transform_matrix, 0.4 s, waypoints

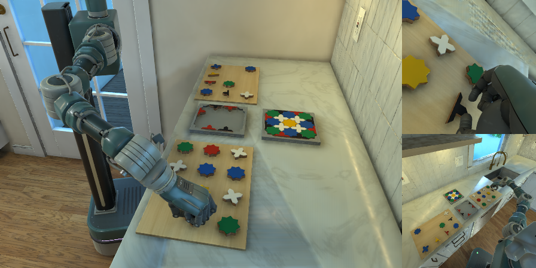R 298 -775 31, 0 0 -100, 97 -23 0, 10, tips 18 29 106, 18 65 108, 6 44 74, -10 40 66, -21 39 60. Base. Camera 246 -1253 610, 12 81 -57, 99 -16 -1
matrix: 0.228 0.974 -0.001 0.298 0.974 -0.228 -0.004 -0.775 -0.004 0.000 -1.000 0.031; gripper: 0.010; thumb: 0.018 0.029 0.106; index: 0.018 0.065 0.108; middle: 0.006 0.044 0.074; ring: -0.010 0.040 0.066; little: -0.021 0.039 0.060
base: 0.000 0.000 0.000

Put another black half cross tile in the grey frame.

matrix: 0.228 0.974 -0.001 0.298 0.974 -0.228 -0.004 -0.776 -0.004 0.000 -1.000 0.014; thumb: 0.018 0.030 0.106; index: 0.018 0.063 0.108; middle: 0.006 0.043 0.074; ring: -0.010 0.041 0.066
